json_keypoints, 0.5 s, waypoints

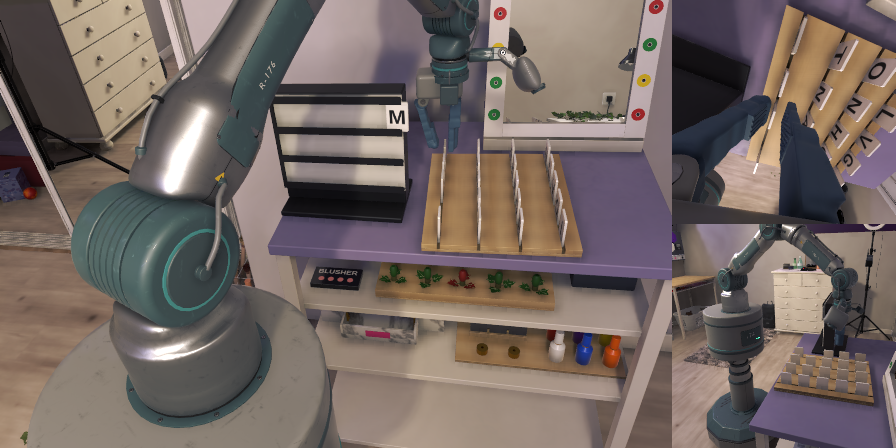R 690 22 110, -1 0 -100, 47 -88 0, 18. Camera -179 -437 638, 60 54 -58, 61 -79 -11
{"arm": {"points": [690.5, 22.6, 230.2, 680.7, 39.2, 110.2, 698.7, 5.7, 110.1]}}

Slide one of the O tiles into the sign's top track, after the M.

{"arm": {"points": [687.1, 27.0, 163.1, 678.4, 45.0, 43.3, 695.2, 10.9, 43.0]}}
